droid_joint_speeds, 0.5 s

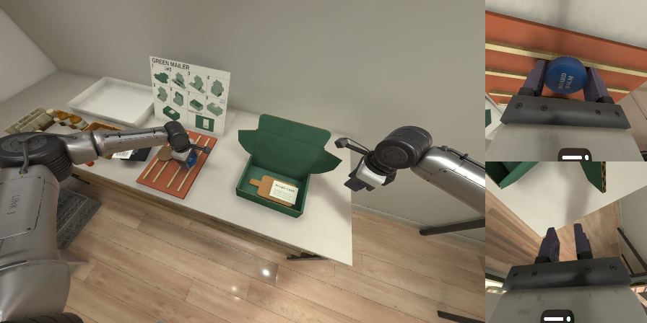R joints 95 47 -97 102 93 -85 -15, 533 -239 1021, 0 0 -100, 94 -35 0, 28. L joints 84 56 -108 93 85 -67 -52, 525 371 859, 1 0 -100, -100 1 -1, 64. Torso joints 419. Base. Head 18 58. Camera 226 21 1474, 50 16 -85, 31 -95 0

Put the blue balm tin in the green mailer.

[0.00, 0.00, 0.00, 0.00, 0.00, 0.00, 0.00, 0.71, 0.17, 0.04, 0.10, 0.16, 0.07, -0.24, 0.08, 0.38, 0.000, 0.000, 0.000, 0.000, 0.00, 0.00]
